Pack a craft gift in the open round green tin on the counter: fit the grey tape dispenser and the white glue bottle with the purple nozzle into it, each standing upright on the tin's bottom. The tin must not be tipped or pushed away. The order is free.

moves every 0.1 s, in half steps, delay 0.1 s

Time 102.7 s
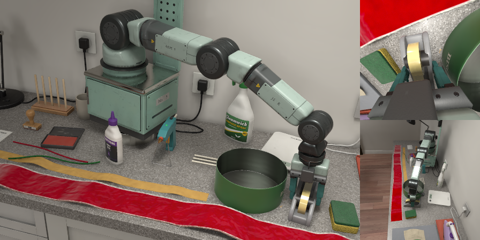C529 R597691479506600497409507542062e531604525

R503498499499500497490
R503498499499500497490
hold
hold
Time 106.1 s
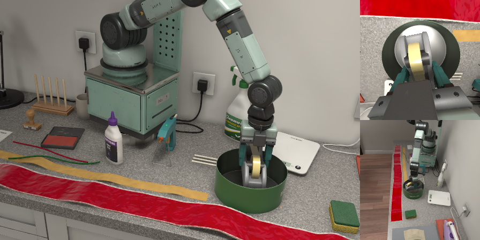C529 R560676495500600500400500508061e516556527

R500550500
R498536499
R500518500
R500512500
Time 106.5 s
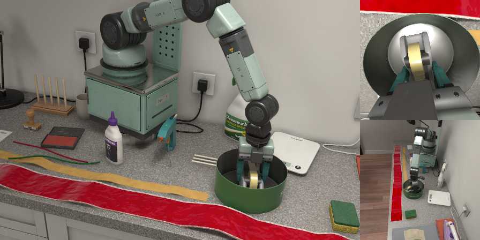C529 R560688495500600500400500508061e519565524

hold
R500500500
hold
hold
R500496500500500500500
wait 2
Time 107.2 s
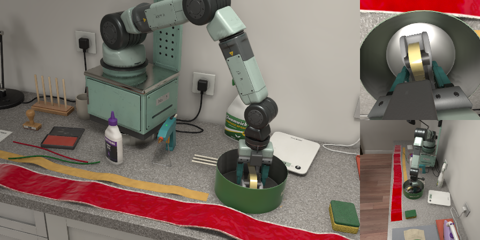C529 R560689495500600500400500508061e520566524

hold
R500500500500500500518
hold
hold
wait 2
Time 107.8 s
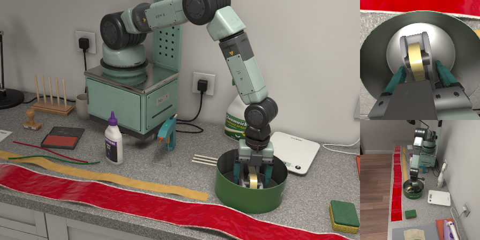C529 R560689495500600500400500508079e520566524

hold
R500494500
R500480500
R500458500
R500432500
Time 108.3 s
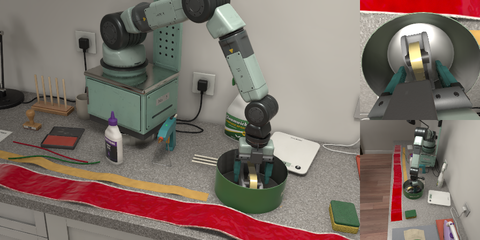C529 R560687495500600500400500508079e519564524

R497410501500500500475
R495400502502500501500
R488396504
R471400508506500500500
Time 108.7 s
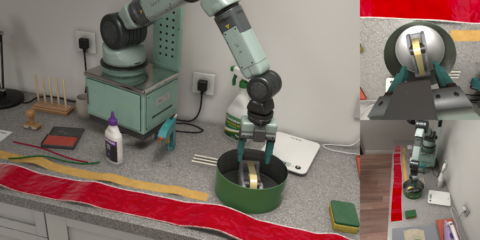C529 R559667495500600500400500508060e514552528

R454412514511500500500
R431428518513500501500
R413450524513500501500
R402470526513500499500
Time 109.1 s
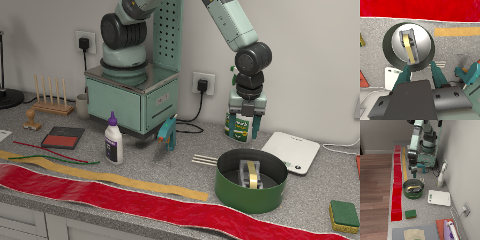C529 R548650499500600507400500508054e501538532

R397486527513500499500
R397496527513500499500
R397500529513500499500
R395500528514502501500
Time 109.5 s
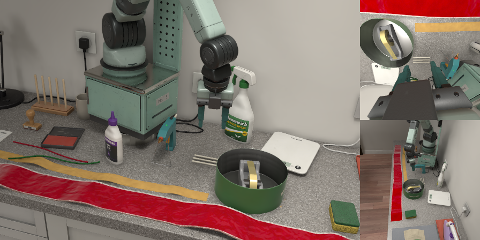C529 R526647504502599516400501508054e487529533

R396498526514502501500
R397498527513500499500
R395500528513500499500
R395500528513500501500
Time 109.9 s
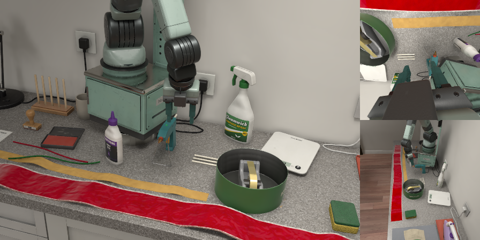C529 R503647510503597526400501508054e474525534

R397500527513500501500
R397500527513500499500
R397500527513500499500
R397502527513500501500
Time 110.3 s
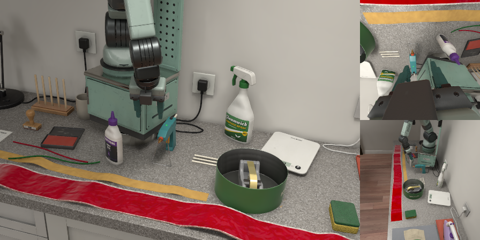C529 R481647516504594535400501509054e464523536

R397504527513500501500
R405506523508500501500
R422506519504500501500
R441506514
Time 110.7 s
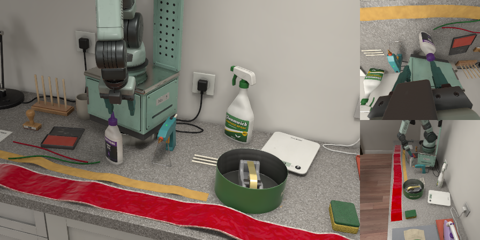C529 R460648522504591542400500509054e455522536

R462506509
R481504504
R489502502
hold
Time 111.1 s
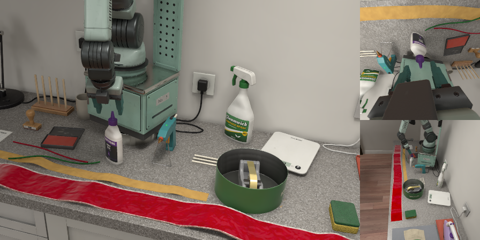C529 R453649523504591542400500509054e451523536

hold
hold
R502514505
R504530512
R504548523500498500500
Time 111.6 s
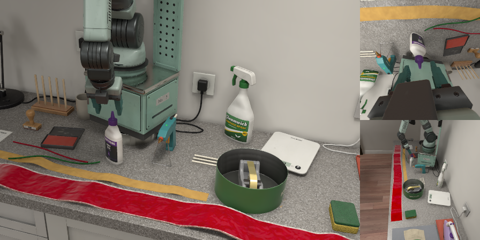C529 R453650524504591542400500509054e451523535

R503556527
R501550524
R502538518
R503522510500500500500
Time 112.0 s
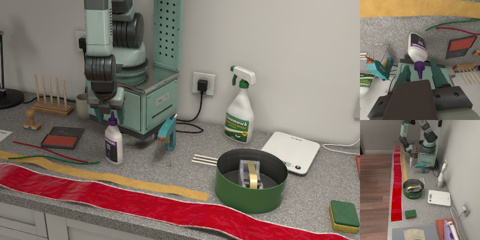C529 R453660529503591542400500508054e450529527

R502512507
hold
R500502500
hold
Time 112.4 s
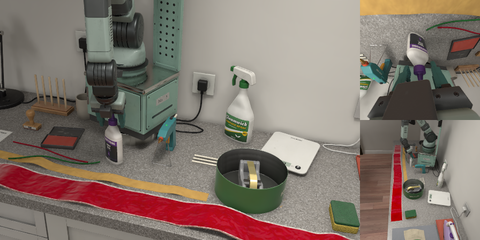C529 R453664530503591542400500508054e450531524

R500500500500500500470
R500500500
hold
hold
hold
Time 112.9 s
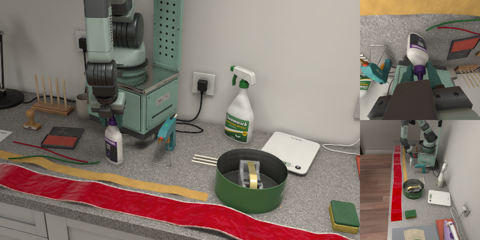C529 R453664530503591542400500508030e450531524

hold
hold
R500500500500500500494
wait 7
R499500502
hold
hold
